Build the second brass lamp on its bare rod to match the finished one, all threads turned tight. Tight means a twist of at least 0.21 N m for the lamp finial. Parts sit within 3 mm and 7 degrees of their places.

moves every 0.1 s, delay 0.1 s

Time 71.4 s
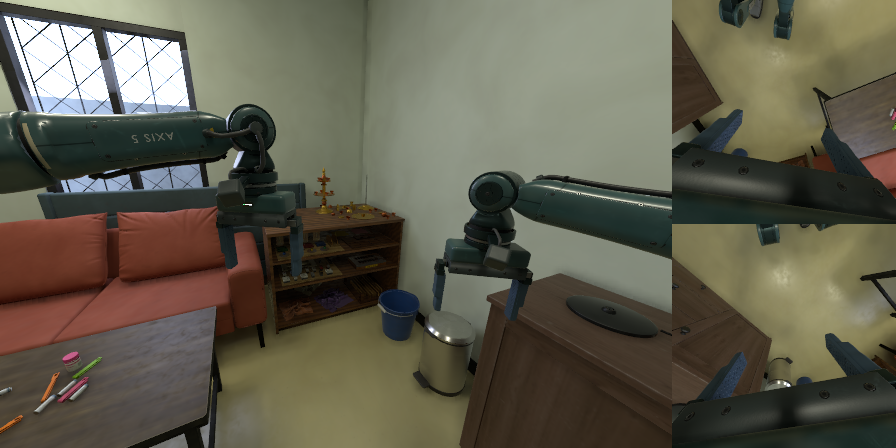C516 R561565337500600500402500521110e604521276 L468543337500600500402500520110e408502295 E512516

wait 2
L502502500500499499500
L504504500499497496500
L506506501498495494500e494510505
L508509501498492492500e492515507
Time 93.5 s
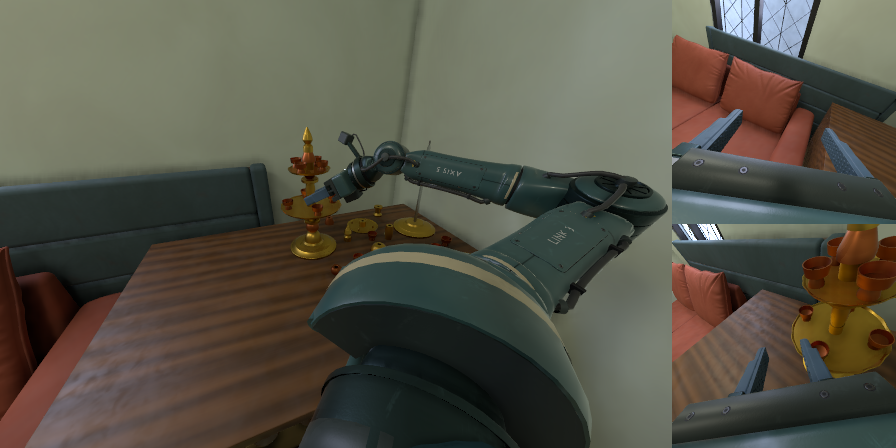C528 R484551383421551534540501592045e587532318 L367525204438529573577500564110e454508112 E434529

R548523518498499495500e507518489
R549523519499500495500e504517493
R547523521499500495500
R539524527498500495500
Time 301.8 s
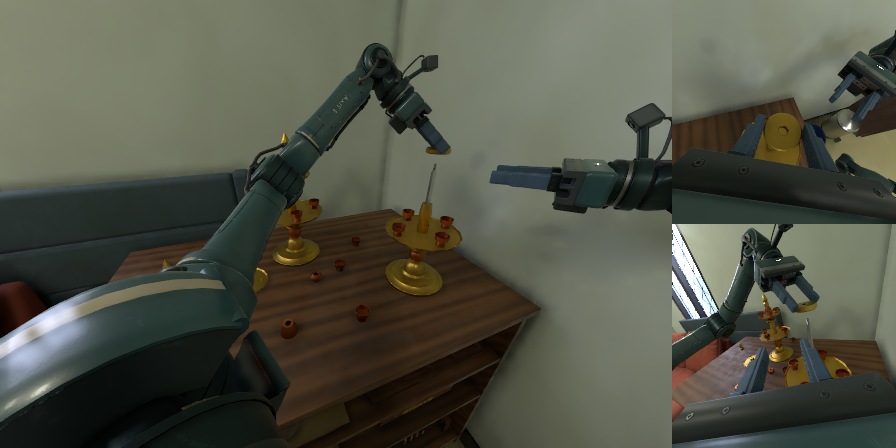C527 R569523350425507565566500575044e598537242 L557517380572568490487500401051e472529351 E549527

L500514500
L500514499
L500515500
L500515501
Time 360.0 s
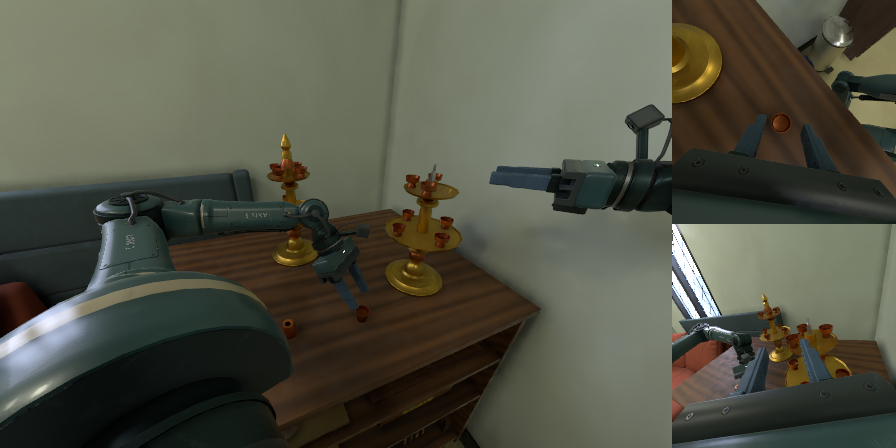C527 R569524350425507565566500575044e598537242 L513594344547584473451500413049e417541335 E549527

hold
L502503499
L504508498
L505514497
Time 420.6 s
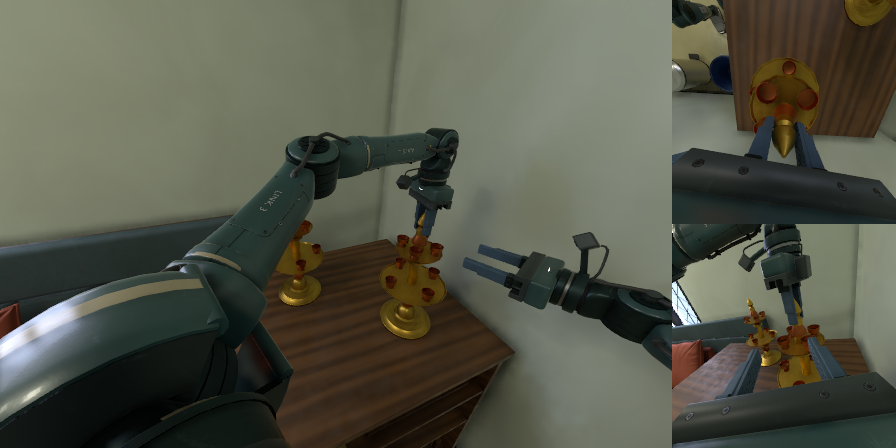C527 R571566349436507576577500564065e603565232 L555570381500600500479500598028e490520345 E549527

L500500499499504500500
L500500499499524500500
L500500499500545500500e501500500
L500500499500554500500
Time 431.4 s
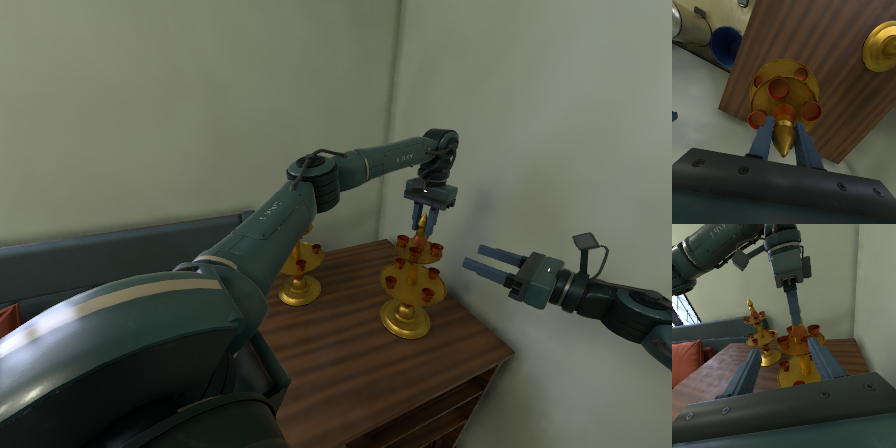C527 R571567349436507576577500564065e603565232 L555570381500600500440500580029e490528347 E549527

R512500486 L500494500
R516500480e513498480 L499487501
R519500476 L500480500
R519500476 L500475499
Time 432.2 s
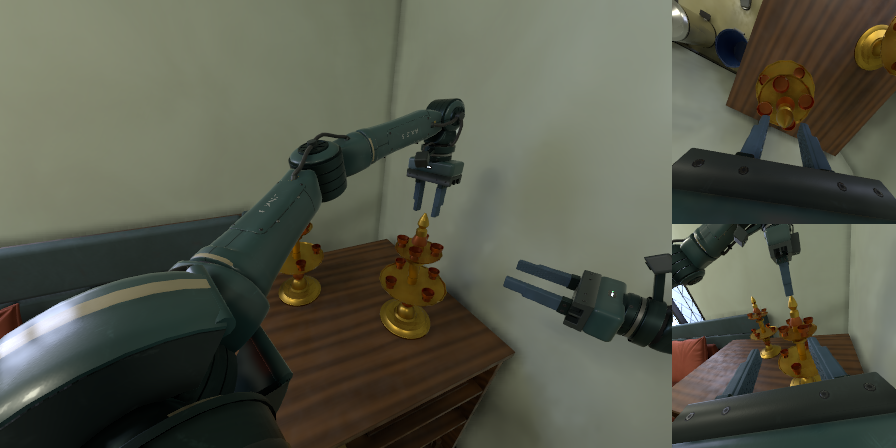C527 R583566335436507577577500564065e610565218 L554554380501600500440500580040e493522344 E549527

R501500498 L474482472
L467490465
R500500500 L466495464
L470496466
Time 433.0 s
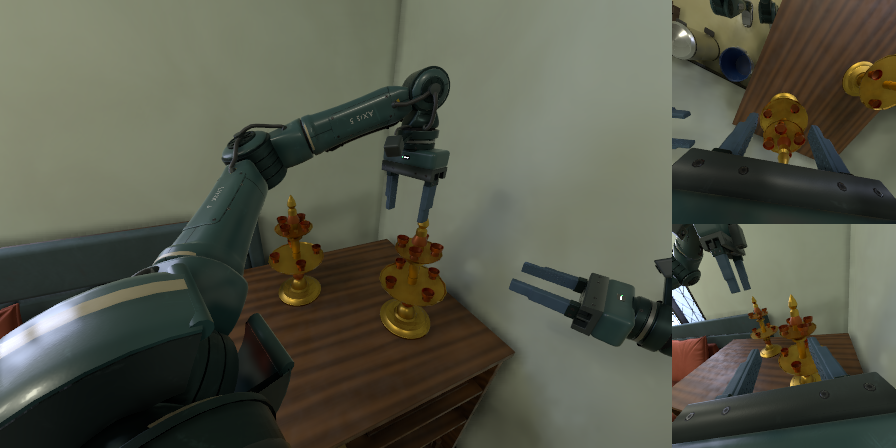C527 R584566334436507576577500564065e611565217 L534547356500600500441500580070e466519349 E549527

L497500496
L499500499
hold
hold
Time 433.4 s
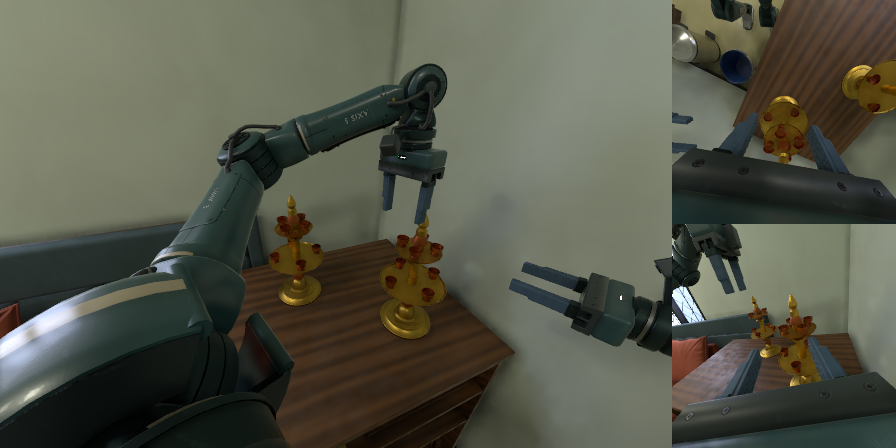C527 R584566334436507576577500564065e611565217 L532546355500600500440500580070e464519349 E549527

hold
hold
hold
hold
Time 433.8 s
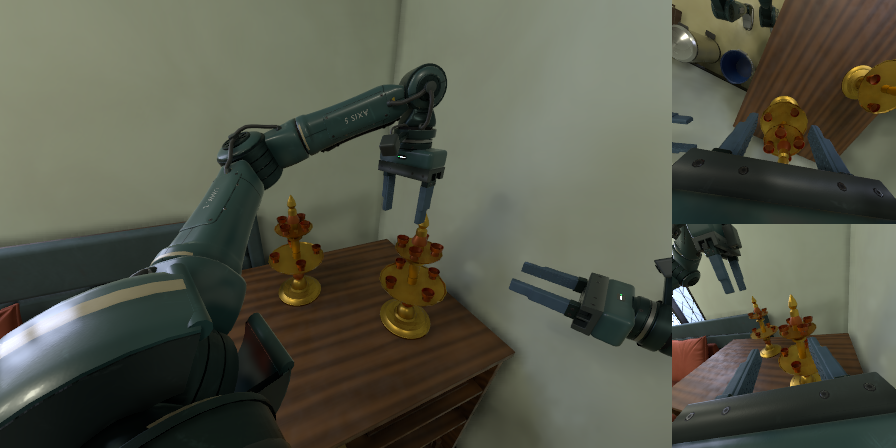C527 R584566334436507576577500564065e611565217 L532546355500600499440500580070e464519349 E549527

hold
hold
hold
hold
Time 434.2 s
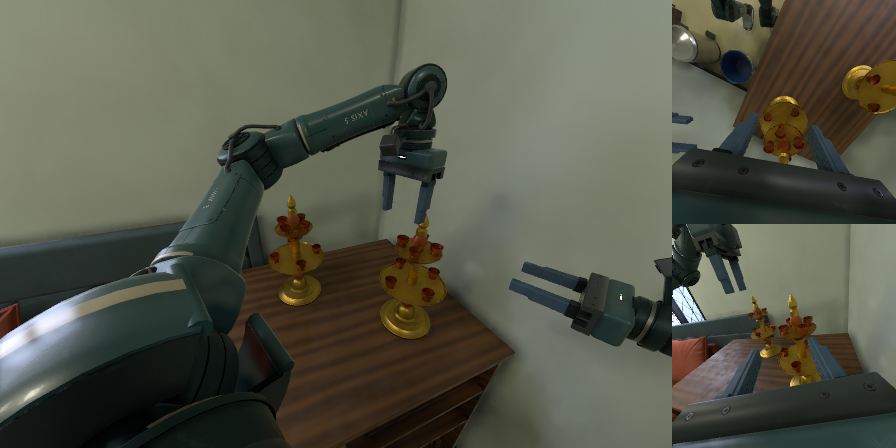C527 R584566334436507576577500564065e611565217 L532546355500600499440500580070e464519349 E549527

done
